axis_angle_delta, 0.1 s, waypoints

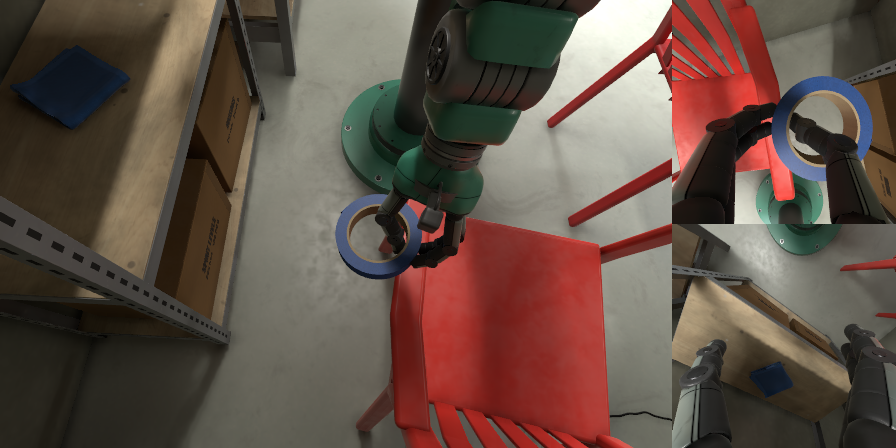R 533 0 911, 0 0 -100, -30 95 0, 126, tips 0 -75 146, 12 74 147, -12 74 147. L 422 633 768, 23 28 -93, 76 -65 -1, 9, tips 0 10 145, 12 -14 147, -12 -18 145. Camera 567 764 1226, -13 -38 -91, -95 31 1

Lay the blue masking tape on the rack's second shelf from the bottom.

right rotation: 0.92 0.38 0.07 0.1
left position: 15.2 -10.3 -0.5; rotation: 0.06 -0.11 -0.99 17.9; gripper: 0.0; thumb: 0.0 -1.7 -0.8; index: 0.0 2.0 -0.8; middle: 0.0 0.5 -0.1
